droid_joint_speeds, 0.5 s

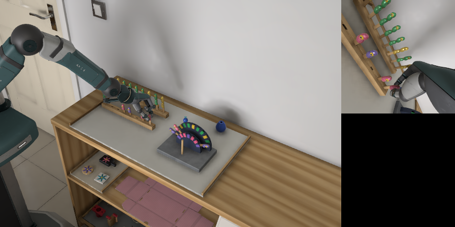R joints -61 40 101 -9 -36, 376 562 72, 44 5 -90, 1 100 6, 1, tips 15 35 125, 16 58 125, 6 44 73. Torso joints 596. Base. Camera 1188 -402 1075, -46 64 -62, 81 59 0

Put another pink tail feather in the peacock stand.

[0.00, -0.03, 0.00, 0.03, 0.00, 1.00, 0.000, 0.000, 0.000, 0.000, 0.000, 0.000, 0.000, 0.000, 0.000, 0.000, 0.000, 0.000, 0.000]
